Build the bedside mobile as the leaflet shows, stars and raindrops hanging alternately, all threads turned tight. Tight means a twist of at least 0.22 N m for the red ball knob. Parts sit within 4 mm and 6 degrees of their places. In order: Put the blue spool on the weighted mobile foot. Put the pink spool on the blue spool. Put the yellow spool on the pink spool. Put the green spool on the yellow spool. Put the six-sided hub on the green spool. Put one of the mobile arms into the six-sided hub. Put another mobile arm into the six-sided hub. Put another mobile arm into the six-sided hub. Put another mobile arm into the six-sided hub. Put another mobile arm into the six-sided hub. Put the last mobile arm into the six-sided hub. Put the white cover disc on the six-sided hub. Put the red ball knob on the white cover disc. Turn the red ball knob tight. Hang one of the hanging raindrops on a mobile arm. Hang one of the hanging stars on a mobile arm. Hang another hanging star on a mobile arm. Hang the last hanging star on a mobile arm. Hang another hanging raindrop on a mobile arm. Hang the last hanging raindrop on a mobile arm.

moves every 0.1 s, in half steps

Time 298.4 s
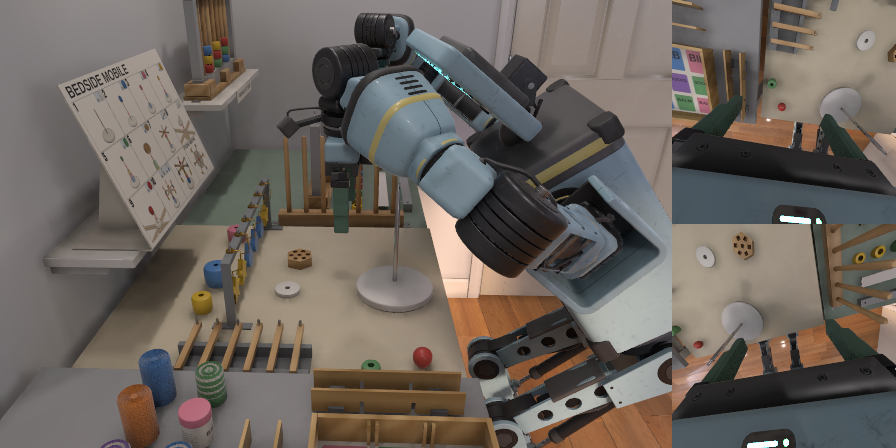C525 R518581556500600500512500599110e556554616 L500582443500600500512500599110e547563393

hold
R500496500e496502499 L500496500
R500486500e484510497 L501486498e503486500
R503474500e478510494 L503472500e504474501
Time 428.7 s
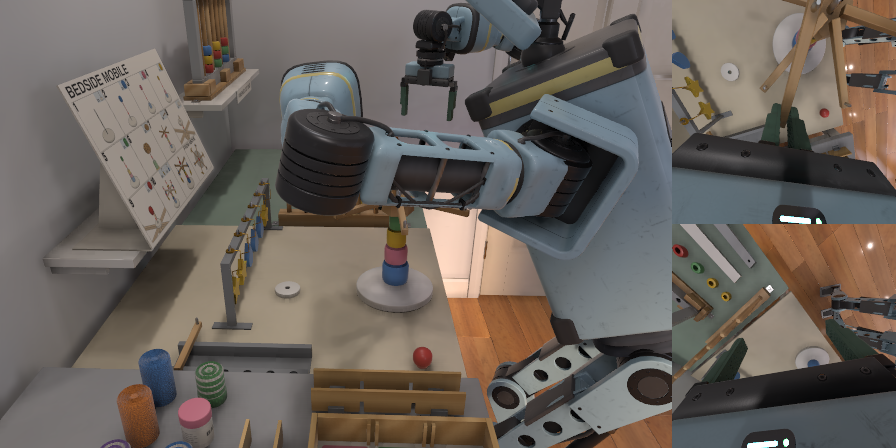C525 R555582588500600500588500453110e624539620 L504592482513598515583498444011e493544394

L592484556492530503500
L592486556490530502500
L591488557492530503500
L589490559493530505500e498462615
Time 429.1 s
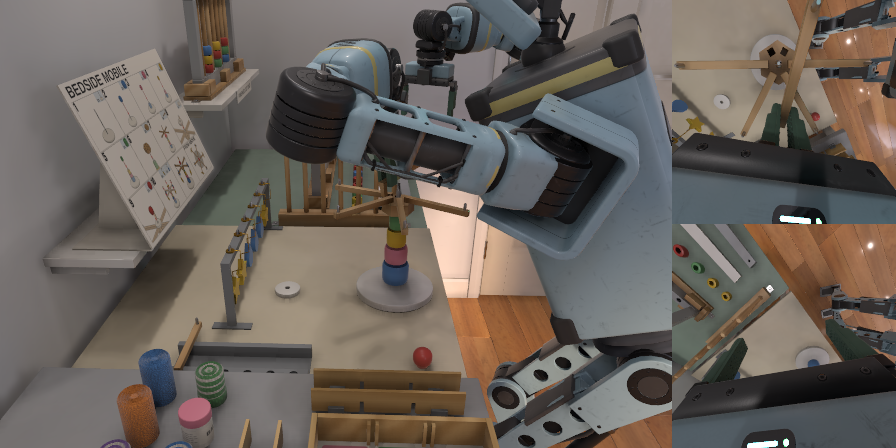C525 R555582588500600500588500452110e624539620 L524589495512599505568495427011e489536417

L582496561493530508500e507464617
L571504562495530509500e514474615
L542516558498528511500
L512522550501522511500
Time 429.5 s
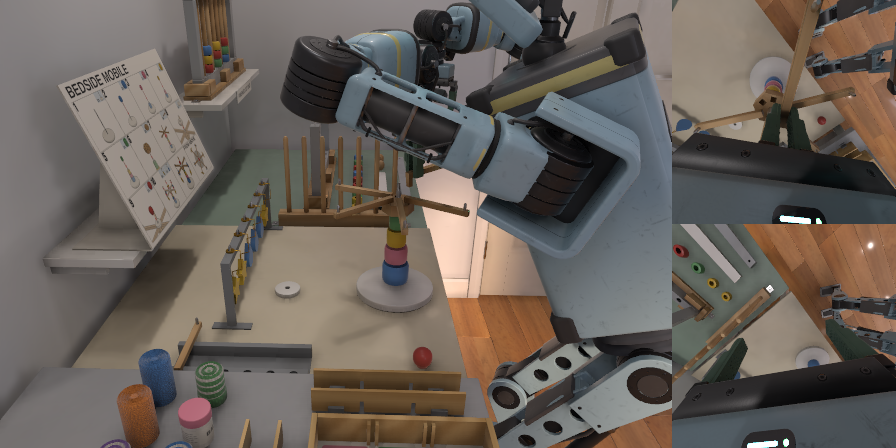C525 R555582588500600500588500452110e624539620 L537591508505600499551497414011e491530441

L498528533501514508500
L493528518502508507500
L495518506
hold
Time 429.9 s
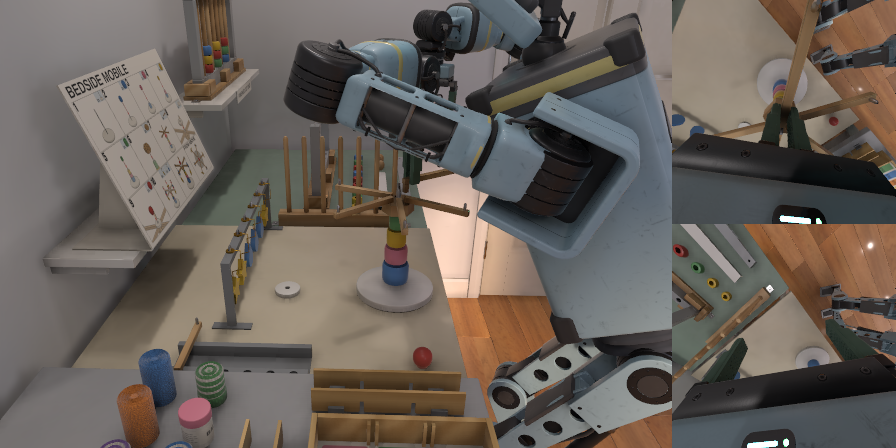C525 R555582588500600500588500453110e624539620 L536595511501600500546500411011e492532447

hold
L500500500
hold
L501506498
L504514495499498502500
L504518495
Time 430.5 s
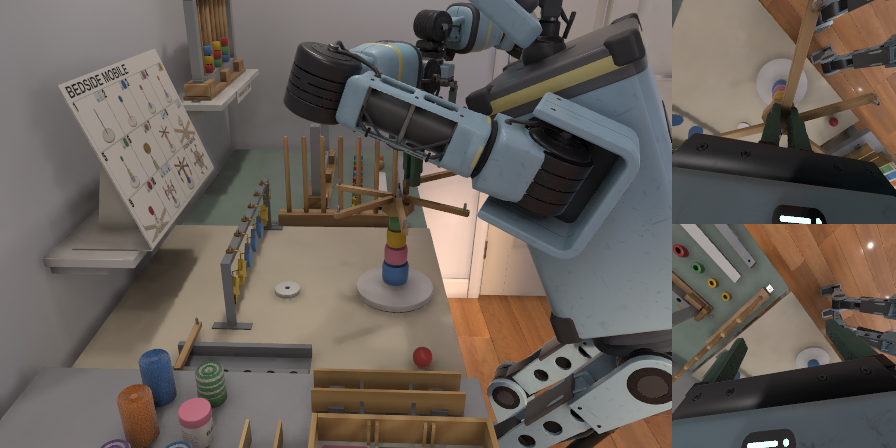C525 R555582588500600500588500453110e624539620 L536597511500600500547500412011e492533448

L501518498
L498518499500502500500
L500520497500506500500
L501516496501518498500
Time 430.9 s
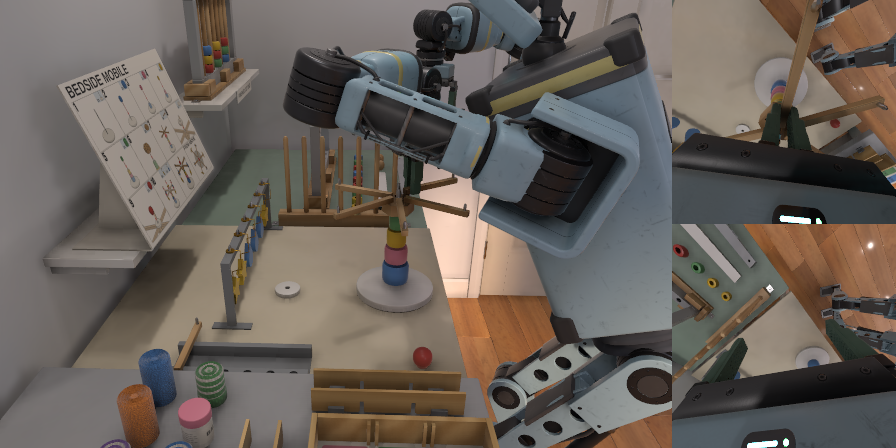C525 R555582588500600500588500452110e624539620 L536601510500600500545500411011e492535448

L504512493501530498500
L505508488500542500500
L505504485500550500500
L503502484500552500500
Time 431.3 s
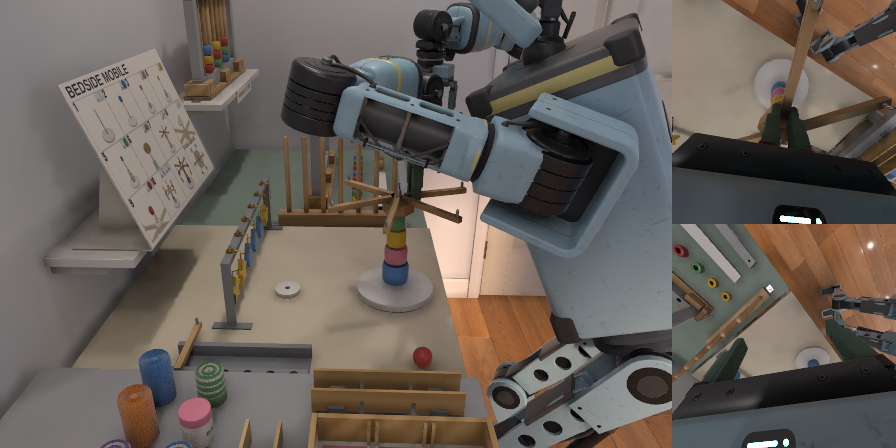C525 R555582588500600500588500453110e624539620 L537603508500600500516500401011e490538447

L500502484500552500500
L499500483500552500500e496502486
L497500485500552500500
L496500486500552500500
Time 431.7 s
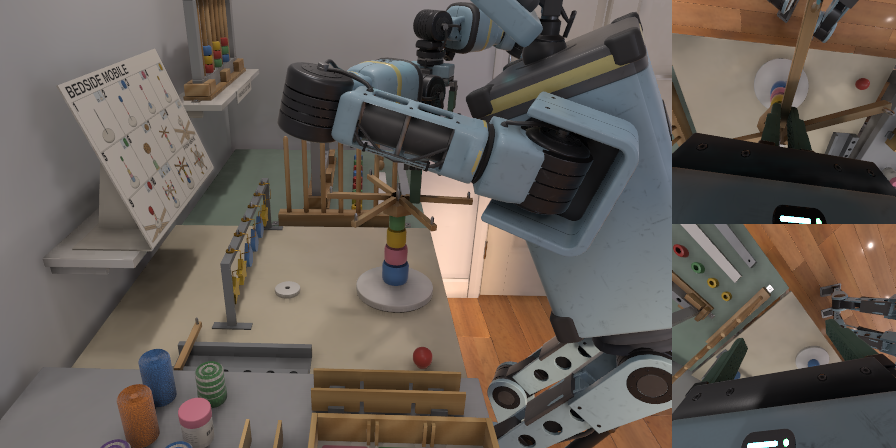C525 R555582588500600500588500452110e624538620 L537603504500600500477500403011e489539444

L496500486498550499500
L495500488500540500500
L497500492500528500500
L498500496500516500500
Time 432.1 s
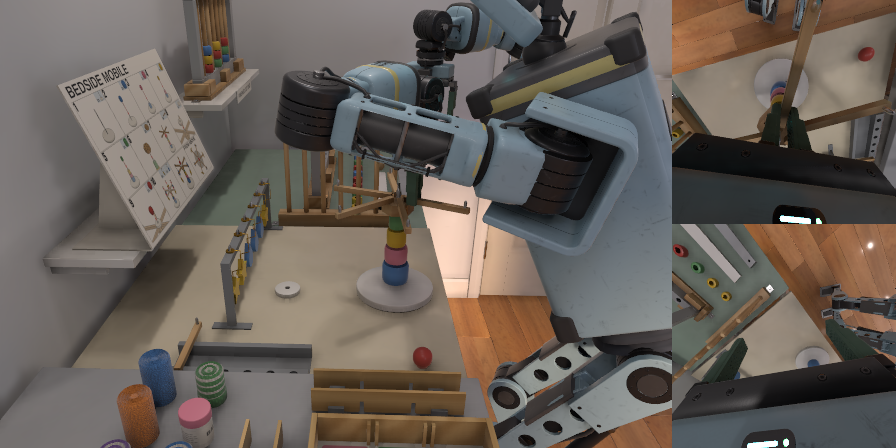C525 R555582588500600500588500453110e624538620 L536603502500600500448500414011e488541441

hold
hold
hold
L500500500500500500510
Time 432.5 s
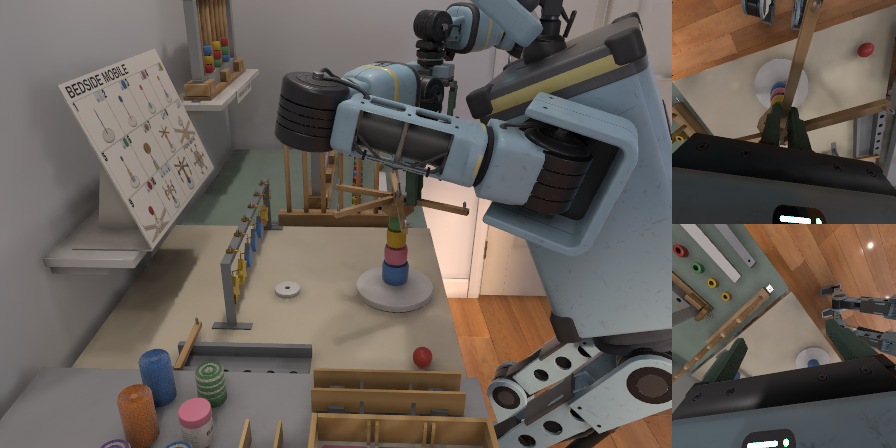C525 R555582588500600500588500452110e624538620 L536603502500600500446500416012e488541441

L500500500500500500508
hold
hold
L500496500
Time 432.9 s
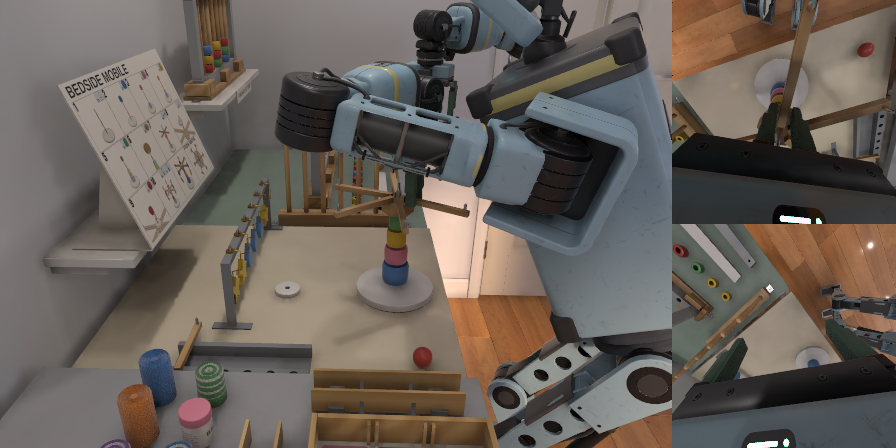C525 R555582588500600500588500452110e624538620 L536603502500600500446500416019e488541441

L500478500
L497460497500498500500
L490460484498494499500
L481470467498486499509
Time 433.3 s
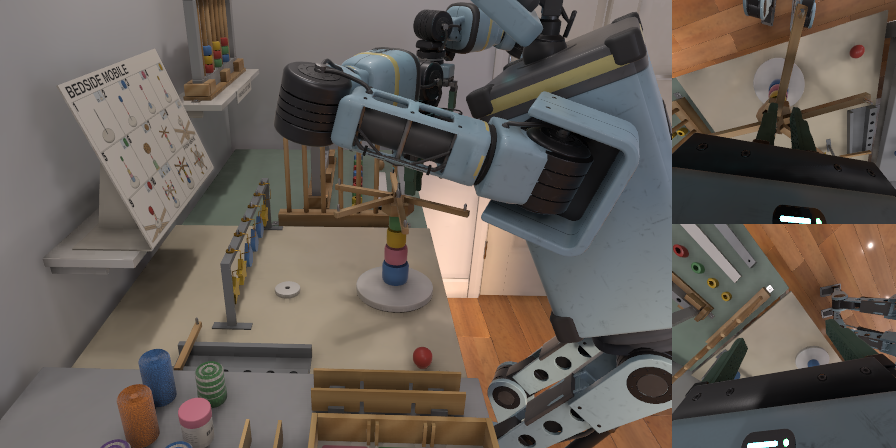C525 R555582588500600500588500453110e624538620 L535596499501600499449500414019e489538438

L458484451500472497500
L435496441500462497500
L421512439500456500500e501512395
L415524442500452500500
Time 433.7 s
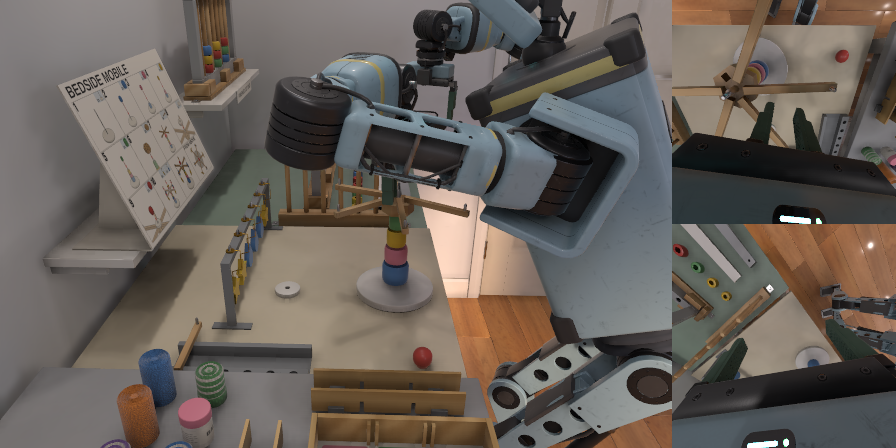C525 R555582588500600500588500453110e624539620 L520596487502600500477501403028e488539419

L414532447500452500500
L413536448499452502500
L413540451499452502500
L414542452499452502500
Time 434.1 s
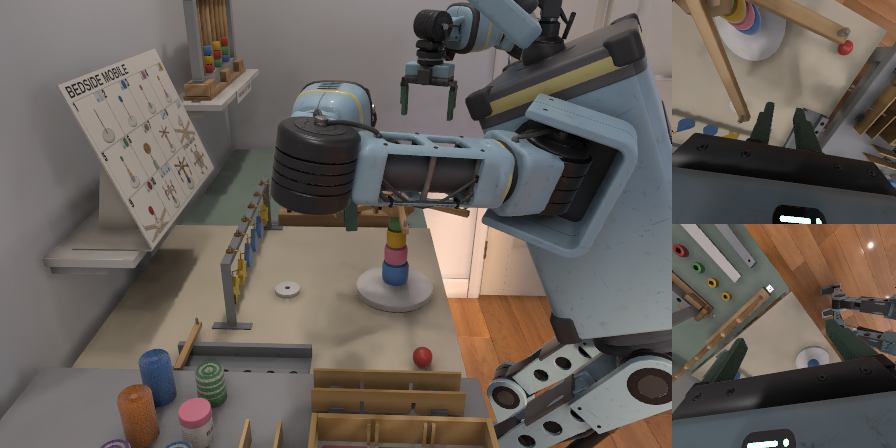C525 R555582588500600500588500452110e624539620 L501604475502600501514501401028e491547400

L412542452499452502500
L412542452499452502500e517520456
L413542454499452502500e516514463
L412542455500452503500
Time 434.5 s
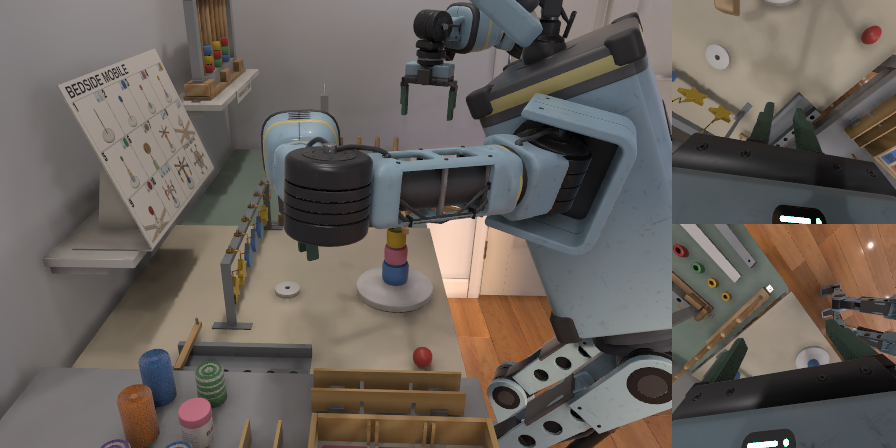C525 R555582588500600500588500452110e624538620 L481613465501600501549500413028e494552390

L412542455500452503500
L413544454499452502500
L412542455499452502500
L412542455499452502500
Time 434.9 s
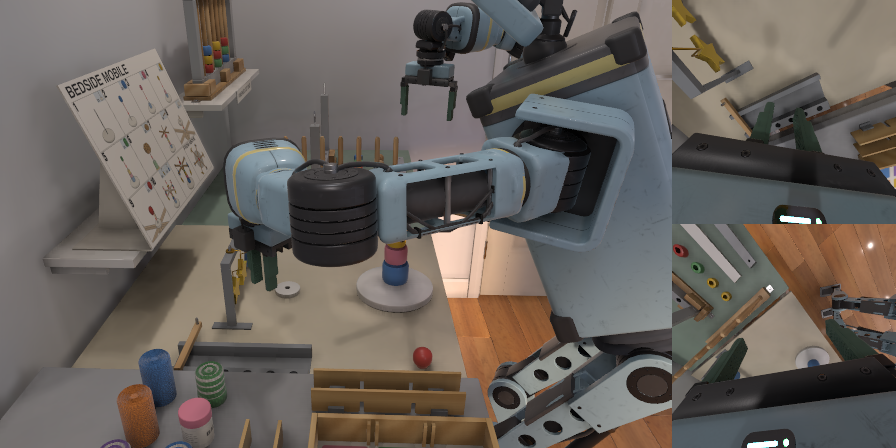C525 R555582588500600500588500453110e624538620 L462623455501600501577500436028e496556386

L412542455499452502500
L412544455499452502500
L413544457499452502500e487512521
L415546455499452502500e486514528
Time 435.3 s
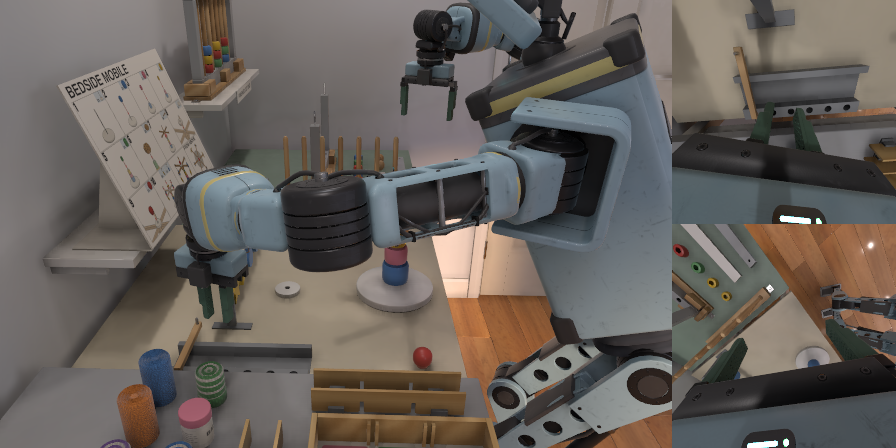C525 R555583588500600500588500452110e624539620 L442633445501600500595499469028e494560389

L419546459499456502500e484524534
L425548464500460503500e486522538
L450552475500472500500
L472538489502486501500
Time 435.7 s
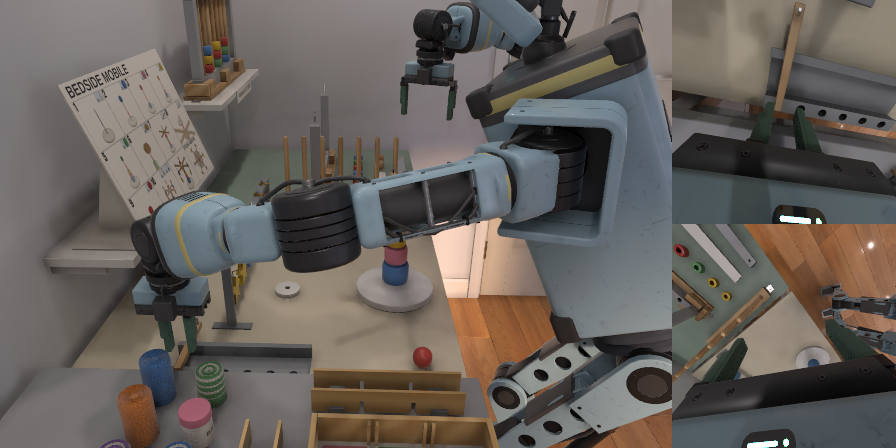C525 R555582588500600500588500452110e624538620 L429643438501600500600499494028e491565397

L493526496
L497506500499498502500
hold
hold
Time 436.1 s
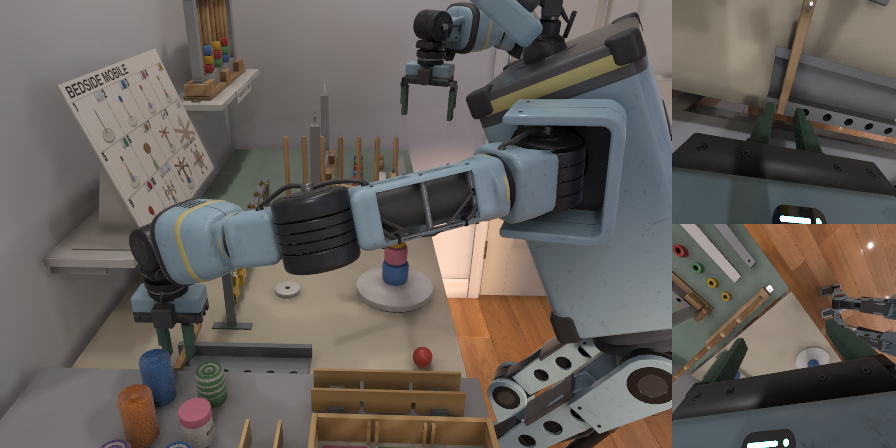C525 R555582588500600500588500453110e624538620 L428645437500600499600500496028e490567398

hold
hold
L498512506500502500500
L496526510
L498530509
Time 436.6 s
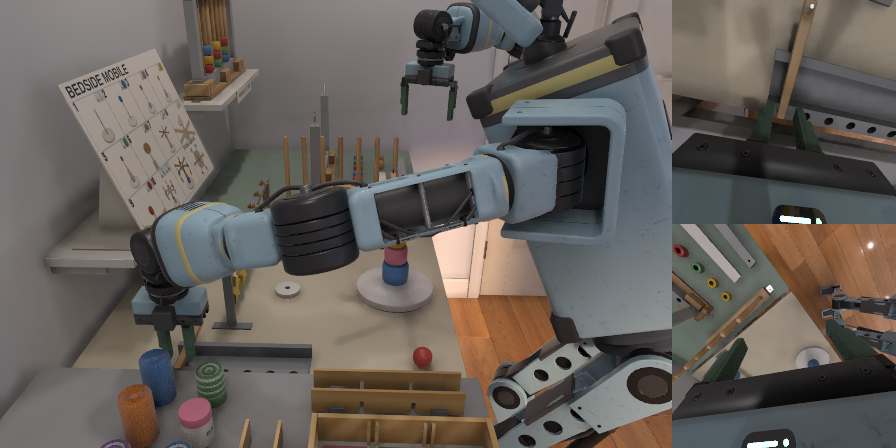C525 R555582588500600500588500452110e624538620 L428648438500600499600500495028e490568400

L499524504503500500472
L500514500
L501506498500500500500
L500502500
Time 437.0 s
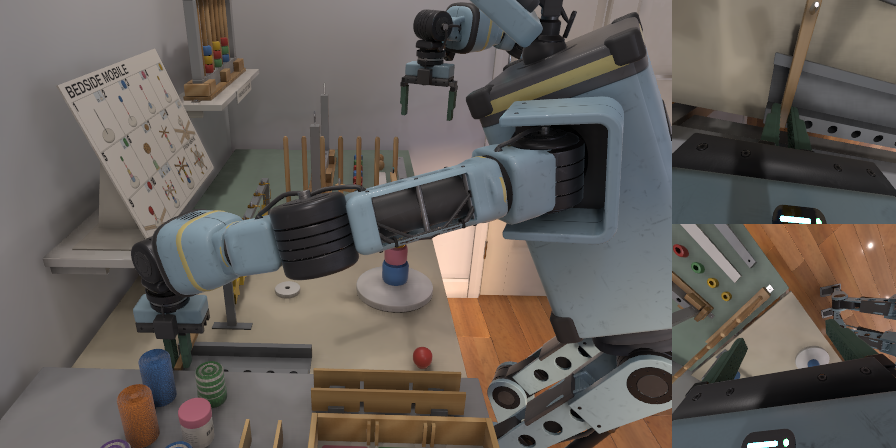C525 R555582588500600500588500453110e624538620 L428652439500600501600500495011e490570401

hold
hold
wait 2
L498480499
L500458500
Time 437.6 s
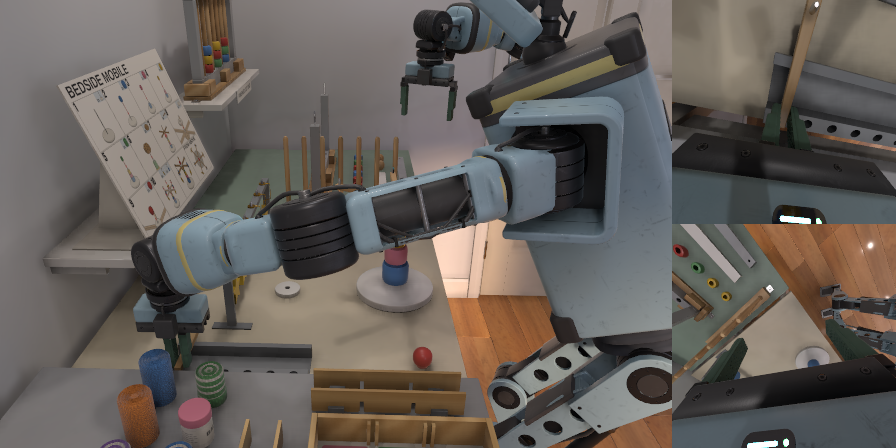C525 R555582588500600500588500452110e624538620 L428650439500600500600500495011e490569401

L503442505503498500500
L511436512507494501500
L524422524511486502500
L537412537516482503500
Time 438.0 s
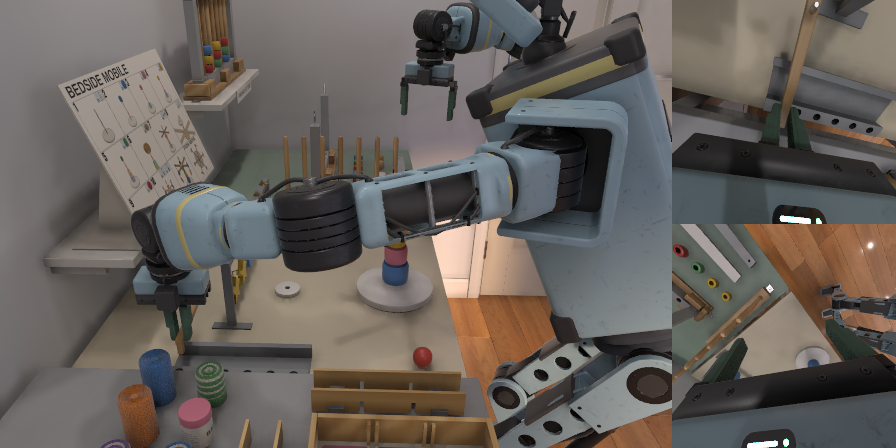C525 R555582588500600500588500453110e624538620 L430636442499600505600501500011e492563394

L547414541519484503500
L556422543517492502500
L566432546514504499500e518474468
L577442548510516498500
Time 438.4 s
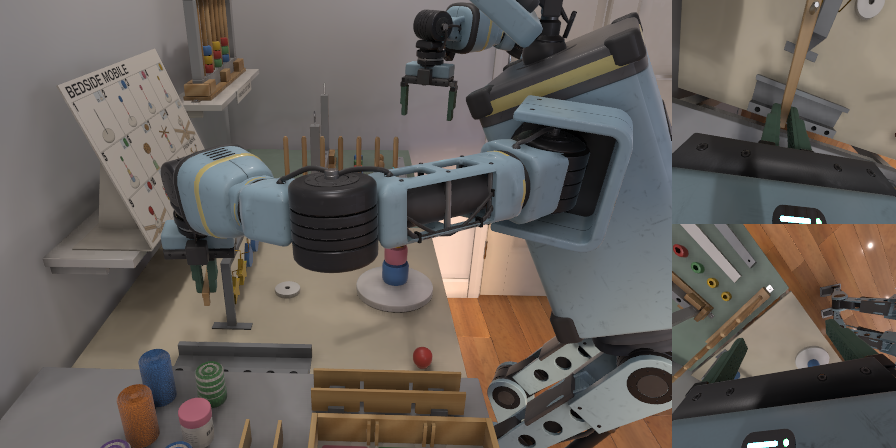C525 R555582588500600500588500453110e624539620 L442618451496598517600503506011e496557385

L584450549505522497500
L587450549503526497500
L588454548503528497500
L587454549503528497500
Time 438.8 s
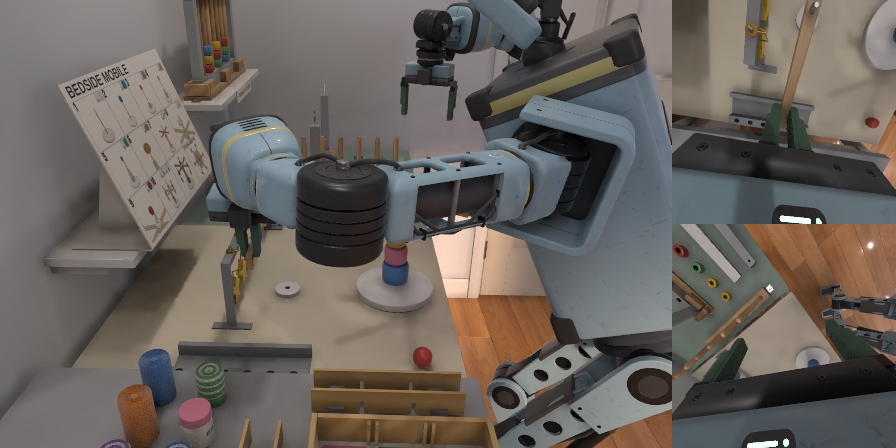C525 R555582588500600500588500452110e624539620 L461607462501598520599502488011e498554383

L588456548501528496500
L588456548501528496500e490476521
L590458549501528496500e488474524
L590462549500528497500e487478531
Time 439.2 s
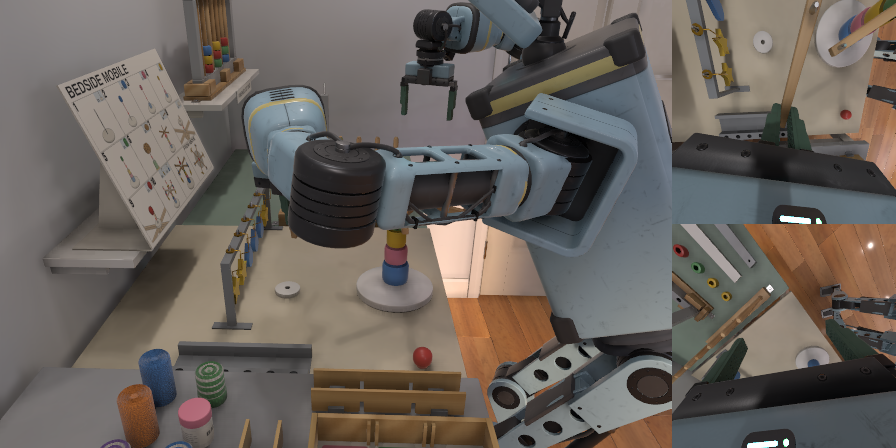C525 R555582588500600500588500452110e624538620 L481597472507598520594500467011e496549387

L591470547497530497500e482476545
L591474547496530499500
L593480549494530500500
L594484550493530499500
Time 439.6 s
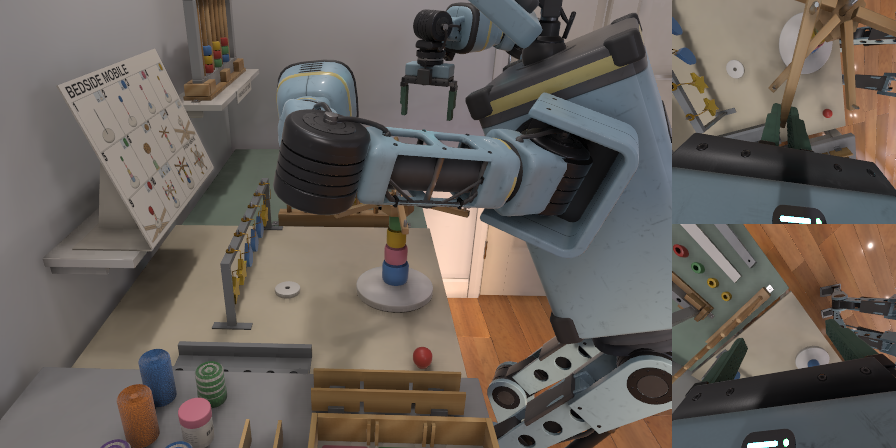C525 R555582588500600500588500453110e624539620 L501592483511598514585498447011e492544398

L594486550492530501500
L594488550493530502500e487468595
L593492551493530505500e493464600
L590494555493532505500e499468611
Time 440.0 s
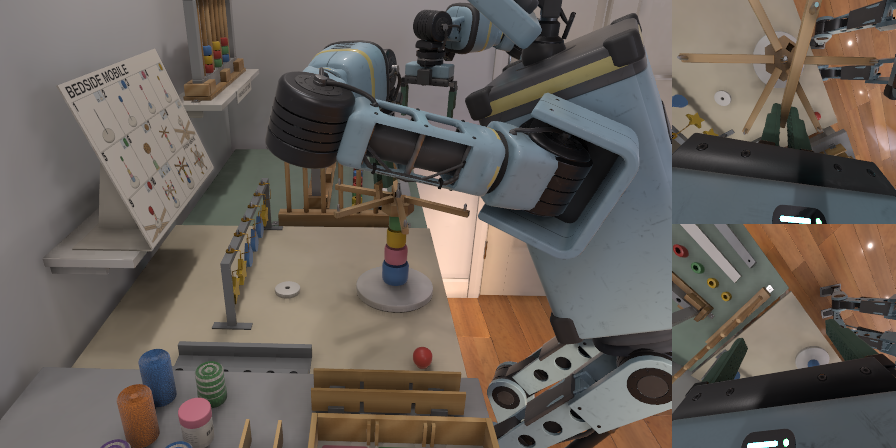C525 R555582588500600500588500453110e624539620 L520589493512599506572496431011e489537419

L583500556495532506500e507476614
L569506557496530507500e513480607
L541516554498526509500
L513522549501522511500
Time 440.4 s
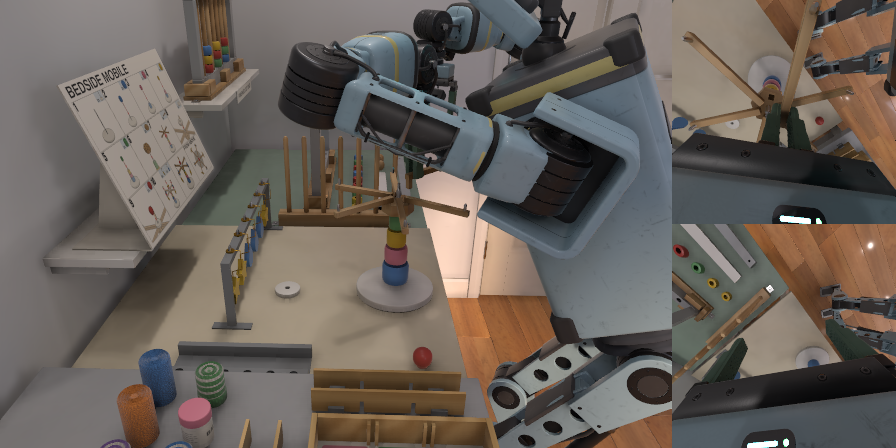C525 R555582588500600500588500452110e624539620 L537591506506600499552496415011e491532442

L498528533502516510500
L493528518502508507500
L495518506
hold
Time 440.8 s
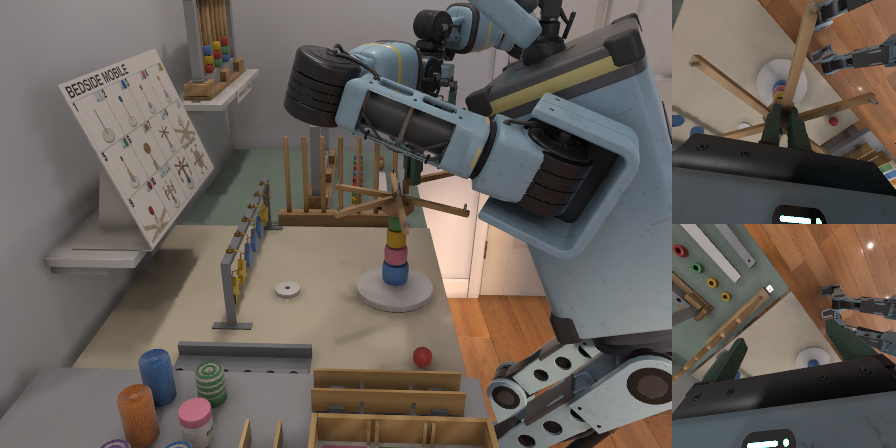C525 R555582588500600500588500453110e624539620 L536596511501600500546500411011e492534448

hold
L498506496500498500500
L498512493500496500500
L500516494
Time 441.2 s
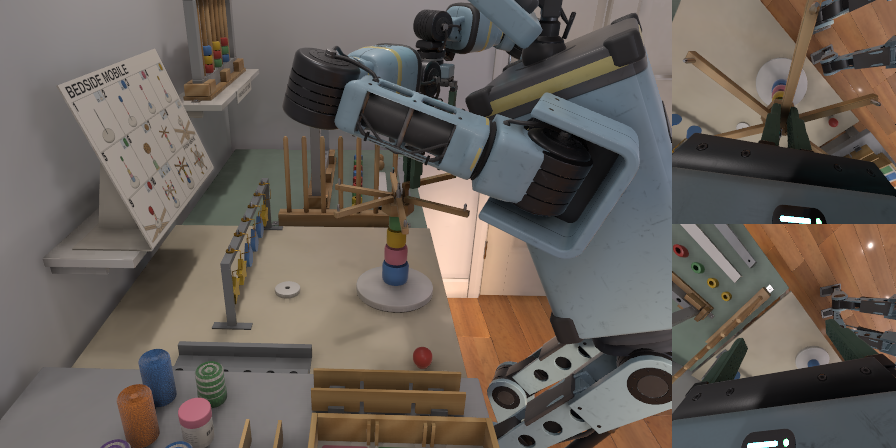C525 R555582588500600500588500453110e624539620 L536598510500600500547500412011e491535448

L501518498
L500520500
L498522499
L498516499500502500500
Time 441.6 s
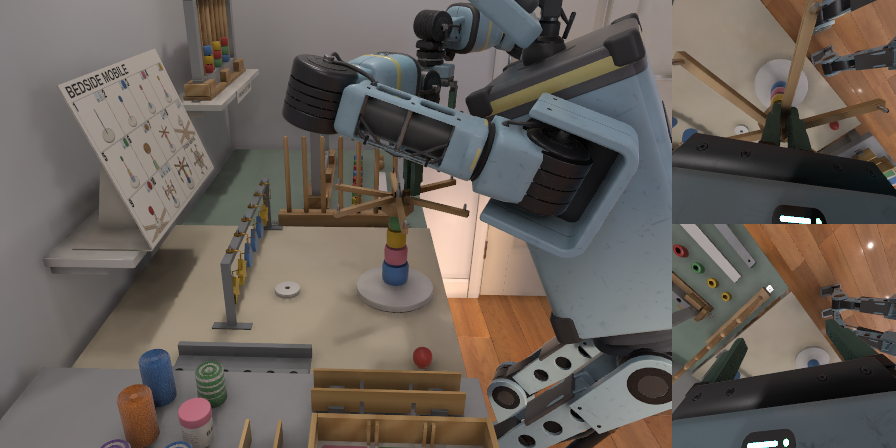C525 R555582588500600500588500452110e624539620 L536601510501600500547500412011e491537448

L500514497
L500508497500504500500
L500502497500506500500
L498502499
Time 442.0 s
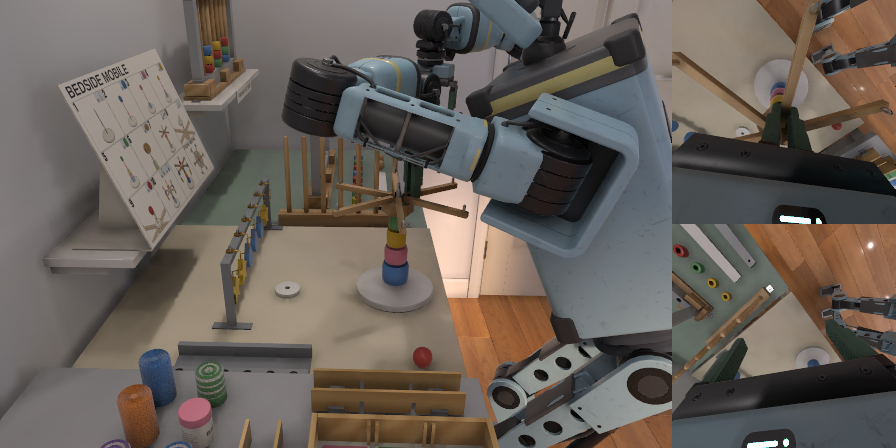C525 R555582588500600500588500452110e624539620 L537603510501600500544500410011e491538448

hold
hold
L498502499500498500500
L499502502500496500500
L499502502500496500500
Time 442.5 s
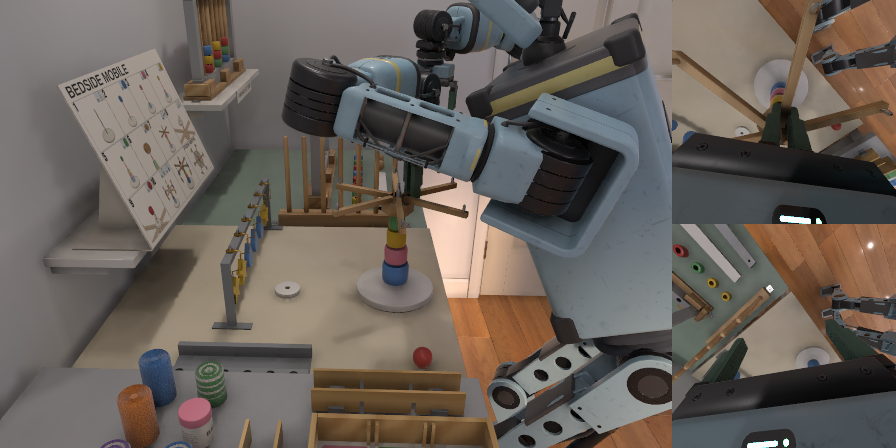C525 R555582588500600500588500453110e624539620 L536603510501600500546500411011e491538448

L499502502500496500500
L497502500500496500500
L497502500500496500500
L499502502500496500500
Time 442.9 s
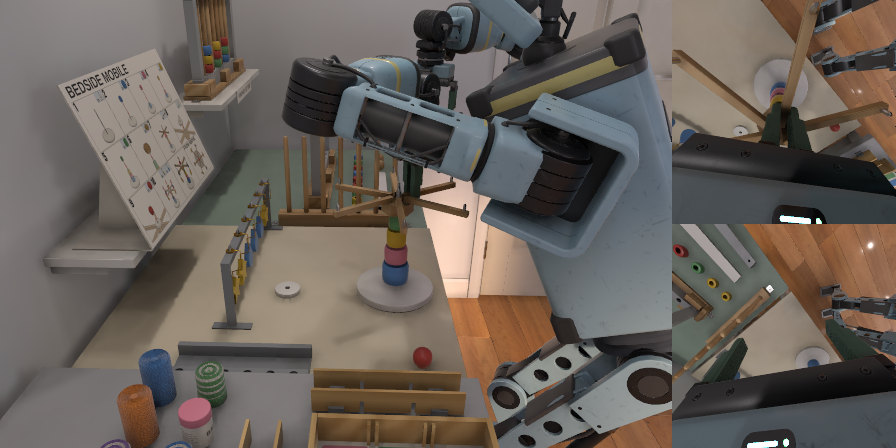C525 R555582588500600500588500452110e624539620 L536603510501600500548500413011e491538448

hold
hold
L498502499500502500500
L500502497500506500500
L500502497500508500500
